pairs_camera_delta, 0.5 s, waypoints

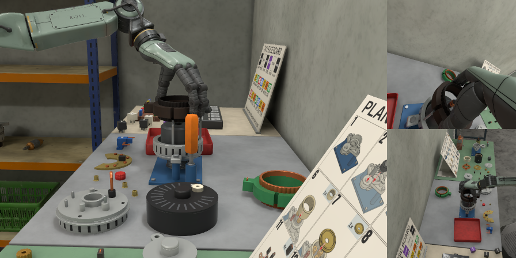R -30 -52 876, 8 98 17, 79 4 -61, 115, tips 20 -14 147, 28 127 148, 5 124 151, -16 120 145. Base. Camera 323, 2 -97 -25

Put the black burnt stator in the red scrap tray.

position x=+0 y=-51 z=+15 rotation rx=-0.1 ry=+1.1 rz=-0.2 grip=-10 thumb thumb_x=+0 thumb_y=+47 thumb_z=+5 index index_x=-1 index_y=-26 index_z=+6 middle middle_x=+0 middle_y=-11 middle_z=+0 ring ring_x=+0 ring_y=-4 ring_z=+1 | base forward=+0 left=+0 turn_left=+0.0
